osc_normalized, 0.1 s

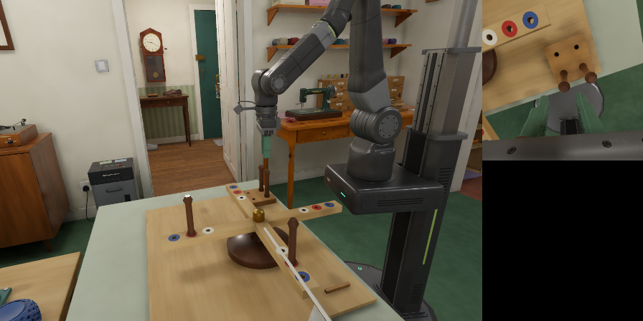R 424 6 193, 0 0 -100, -1 -100 0, 35. Base. Camera 569 852 470, -7 -94 -33, -100 8 -3

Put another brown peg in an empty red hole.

[0.005, -0.005, -0.049, 0.000, 0.000, 0.000, 0.36, 0.000, 0.000, 0.000]
